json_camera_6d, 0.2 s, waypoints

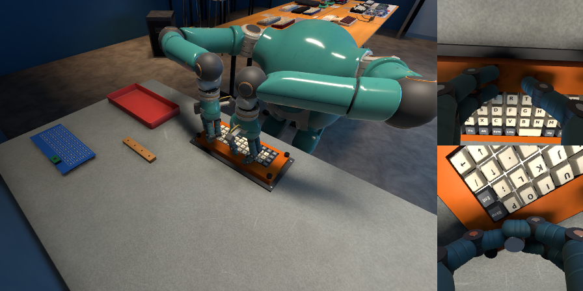R -31 -33 699, -3 72 69, 39 65 -66, 3, tips 0 -12 129, 12 1 127, -12 16 132. L 68 27 634, -2 72 69, -77 -45 45, 24, tips 0 21 145, 12 -20 147, -12 -20 147. Base. Camera 501, 1 -72 -69
{"right": {"position": [-0.031, -0.033, 0.699], "rotation": [0.922, -0.250, 0.295, 0.386, 0.647, -0.657], "gripper": 0.003, "thumb": [0.000, -0.012, 0.129], "index": [0.012, 0.001, 0.127], "middle": [-0.012, 0.016, 0.132]}, "left": {"position": [0.068, 0.027, 0.634], "rotation": [-0.639, 0.524, -0.563, -0.769, -0.452, 0.452], "gripper": 0.024, "thumb": [0.000, 0.021, 0.145], "index": [0.012, -0.020, 0.147], "middle": [-0.012, -0.020, 0.147]}, "base": [0.000, 0.000, 0.000]}

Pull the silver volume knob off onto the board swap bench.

{"right": {"position": [-0.032, -0.035, 0.696], "rotation": [0.922, -0.252, 0.294, 0.386, 0.647, -0.657], "gripper": 0.000, "thumb": [0.000, -0.001, 0.121], "index": [0.012, 0.007, 0.132], "middle": [-0.012, -0.001, 0.121]}, "left": {"position": [0.069, 0.029, 0.635], "rotation": [-0.640, 0.529, -0.558, -0.769, -0.453, 0.452], "gripper": 0.030, "thumb": [0.000, 0.026, 0.146], "index": [0.012, -0.024, 0.148], "middle": [-0.012, -0.023, 0.148]}, "base": [0.000, 0.000, 0.000]}
